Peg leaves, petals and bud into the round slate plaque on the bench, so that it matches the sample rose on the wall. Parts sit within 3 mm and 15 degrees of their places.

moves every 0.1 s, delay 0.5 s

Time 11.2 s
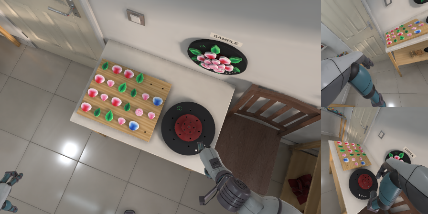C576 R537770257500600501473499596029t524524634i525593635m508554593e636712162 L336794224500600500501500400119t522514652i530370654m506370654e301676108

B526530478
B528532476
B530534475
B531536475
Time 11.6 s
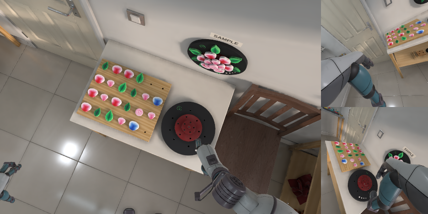C576 R534770260500600501476499597029t524524634i525593635m508554593e630712162 L332794235500600500498500400119t522514652i530370654m506370654e293676120

B532537474
B533538473
B533538472
B533537473
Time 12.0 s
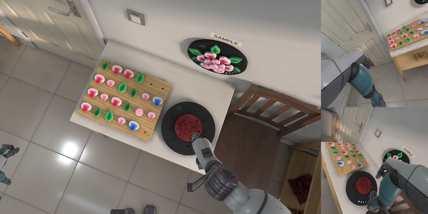C576 R529770267500600501482499598029t524524634i525593635m508554593e619712163 L326794254500600500491500400119t522514652i530370654m506370654e280676142

B532537473
B531536474
B530535475
B529533476
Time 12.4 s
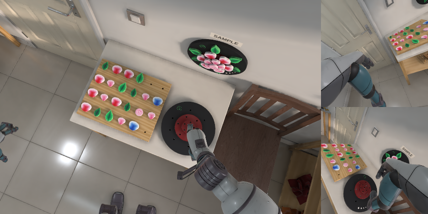C576 R524770275500600501490499600029t524524634i525593635m508554593e605712164 L321794279500600500483500401119t522514652i530370654m506370654e266676171

B527531478
B524528480
B521525482
B519522484
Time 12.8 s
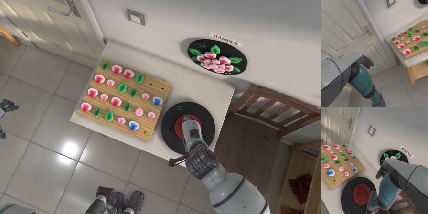C576 R519770284500600500498500600029t524524634i525593635m508554593e592712167 L317794304500600500475500403119t522514652i530370654m506370654e254676201

B516518487
B513515489
B509511492
B506507495
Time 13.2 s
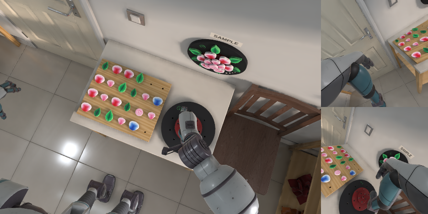C576 R516770292501600500504500600029t524524634i525593635m508554593e580712170 L315794323500600500470500405119t522514652i530370654m506370654e245676227

hold
hold
hold
hold
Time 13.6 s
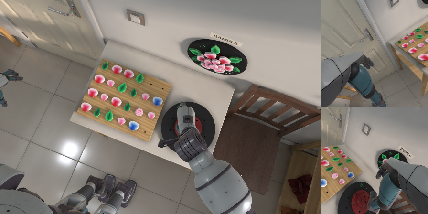C576 R514770297501600500509500600029t524524634i525593635m508554593e573712173 L315794339500600500465500406119t522514652i530370654m506370654e241676243

hold
hold
R492504504
R484509508
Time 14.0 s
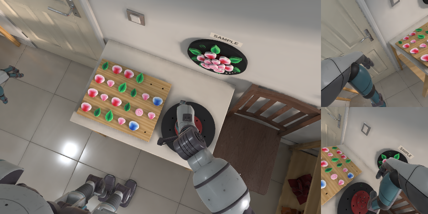C576 R514770298501600500510500600029t524524634i525593635m508554593e572712173 L315794342500600500464500407119t522514652i530370654m506370654e241676246

R470518514
R458525520
R448530526
R443531528e495523573
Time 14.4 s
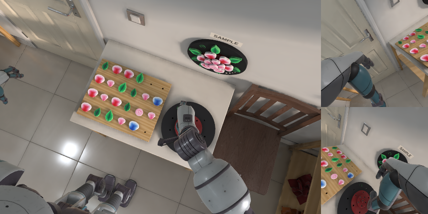C576 R514770298500600500510500600029t524524634i525593635m508554593e572712173 L316794341500600500464500407119t522514652i530370654m506370654e241676246

R442532527e489525575
R442532527e483528573
R442533526e477531571
R443532526e471532567
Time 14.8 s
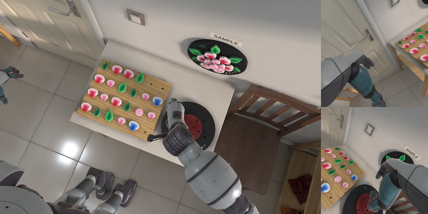C576 R502777303500600500510500600029t524524634i525593635m508554593e573716188 L316794341500600500464500407119t522514652i530370654m506370654e241676246

R443534526e467533563
R443532527501500501500
R443532526
R446531524
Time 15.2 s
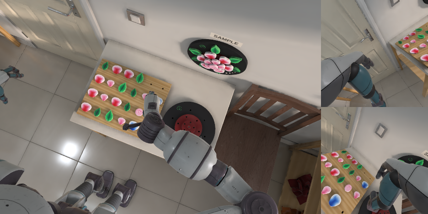C576 R478791315501600500510500600029t524524634i525593635m508554593e568727220 L316794342500600500464500407119t522514652i530370654m506370654e241676246

R454526521
R463521518
R475515512
R485510507
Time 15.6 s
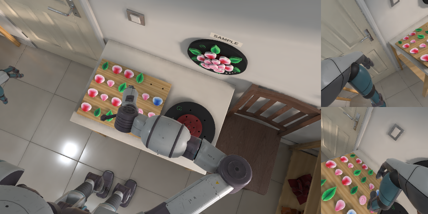C576 R453805326500600500510500599029t524524634i525593635m508554593e554741248 L316794341500600500464500407119t522514652i530370654m506370654e241676246

R494504503
hold
R501500500500500500500
R500500500
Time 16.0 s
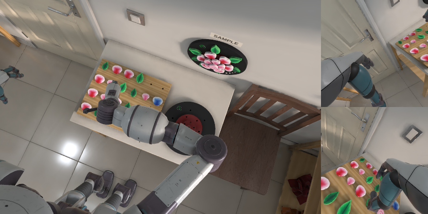C576 R434815335500600500510500599029t524524634i525593635m508554593e537752265 L315794342500600500464500407119t522514652i530370654m506370654e241676246

hold
hold
R499501498499500501500
R497503496498499502500
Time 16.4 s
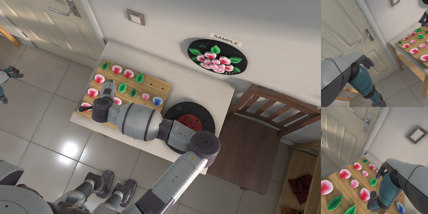C576 R428819337500600500510500599029t524524634i525593635m508554593e533754268 L316794341500600500464500407119t522514652i530370654m506370654e241676246

R496505495497499503500e501498500
R494506494496499504500e501497501
R492507493495499505500e501498501
R491509490493499505500
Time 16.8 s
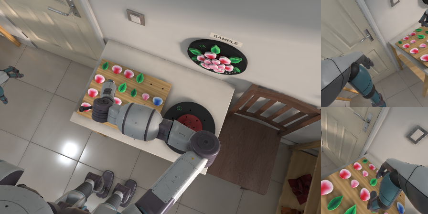C576 R428819337500600500510500599029t524524634i525593635m508554593e533754268 L315794341500600500464500407119t522514652i530370654m506370654e241676246

R489509488492499507500e500500499
R487510487492499508500e501498499
R486509486491499509500e501498499
R485510483490499510500e502499499
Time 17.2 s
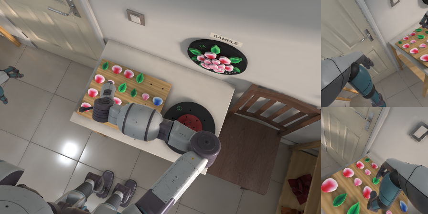C576 R426821335496600496509505600029t524524634i525593635m508554593e534753268 L316794341500600500464500407119t522514652i530370654m506370654e241676246

R483508483489500511500e502499499
R482507482488501513500e502499499
R481505481487501514500e502499499
R480503480487502514500e502499499
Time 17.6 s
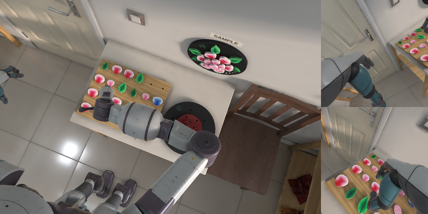C576 R421824330487598485506516599029t524524634i525593635m508554593e534753268 L316794342500600500464500407119t522514652i530370654m506370654e241676246

R479500482486504515500e502498499
R479497483485505517500e502498498
R478495485485506518500e503499498
R479492487485507518500e502499498
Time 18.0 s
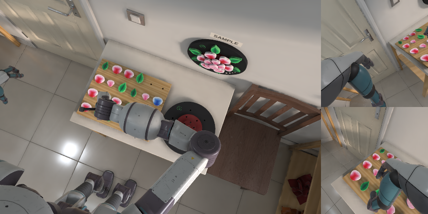C576 R414827323474592472503530595029t524524634i525593635m508554593e534753268 L316794341500600500464500407119t522514652i530370654m506370654e241676246

R480489491484509518500e502499498
R480485496484511519500e502498498
R481484500484513519500e502499498
R484483506484515519500e503499498
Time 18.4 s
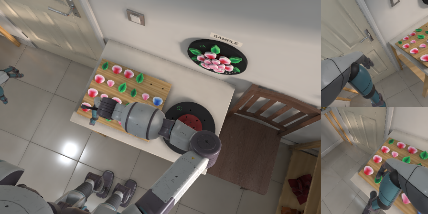C576 R403827313452575454498551586029t524524634i525593635m508554593e534752268 L316794341500600500464500407119t522514652i530370654m506370654e241676246

R487481512483516518500e503499498
R490480517482518518500e502499499
R494479522481521517500e503497499
R497478525478522516500e503496499
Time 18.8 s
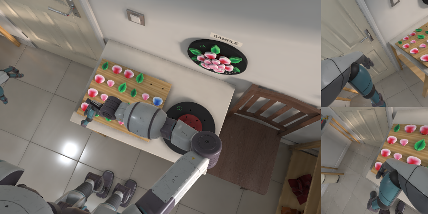C576 R393821308429547448492568572029t524524634i525593635m508554593e535751267 L316794341500600500464500407119t522514652i530370654m506370654e241676246

R499476527475523516500e502495500
R502476529472523515500e502493500
R505478529470523515500e503493501
R508479531470523515500e503492501
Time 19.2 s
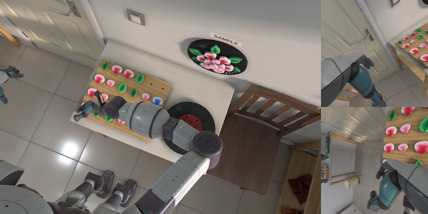C576 R386812313410514460488582556029t524524634i525593635m508554593e536751267 L316794341500600500464500407119t522514652i530370654m506370654e241676246

R510484531469523514500e502492501
R513486532469523514500e502491501
R515491531469522514500e502492501
R518497529468522514500e502492501
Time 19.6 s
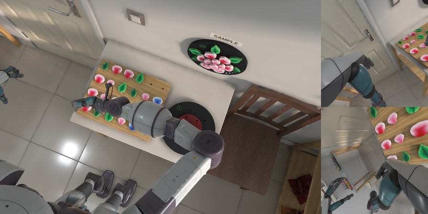C576 R385801326402484493482595527029t524524634i525593635m508554593e537748267 L316794341500600500464500407119t522514652i530370654m506370654e241676246

R520499527468522514500
R521503525469522513500
R521507521469522513500
R521508518469522512500
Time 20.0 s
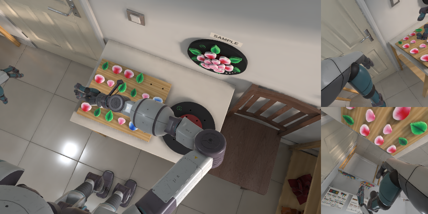C576 R390792342412471537465593491029t524524634i525593635m508554593e538744268 L316794342500600500464500407119t522514652i530370654m506370654e241676246

R521511514469522512500
R521512511470521512500e502491501
R520515507471521511500e502494501
R519515503471520511500e502492501
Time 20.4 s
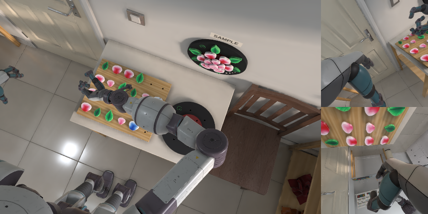C576 R399793356436483575441573466029t524524634i525593635m508554593e539741268 L316794341500600500464500407119t522514652i530370654m506370654e240676246

R518515499472520511500
R517514497473519510500
R515515493474518509500
R513513491475518508500
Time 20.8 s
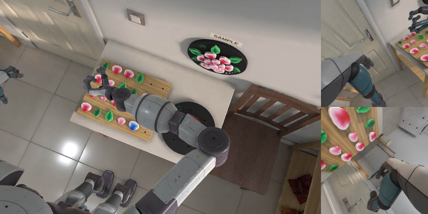C576 R410799363464514592418542462029t524524634i525593635m508554593e540736269 L315794341500600500464500407119t522514652i530370654m506370654e240676246

R511513489475517508500e501493501
R510511488476516508500e501493501
R509510487478516507500e501493501
R508508486479515506500e501492501
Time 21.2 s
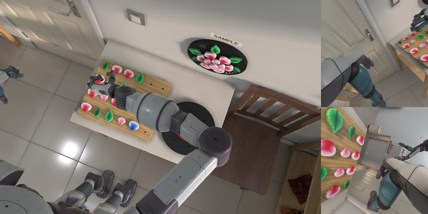C576 R419807363487548587404515477029t524524634i525593635m508554593e541733269 L316794341500600500464500407119t522514652i530370654m506370654e241676246

R506506485480514505500e501493501
R505505485481513505500e501493501
R503504485483512505500e500493501
R503503486484511504500e500494501
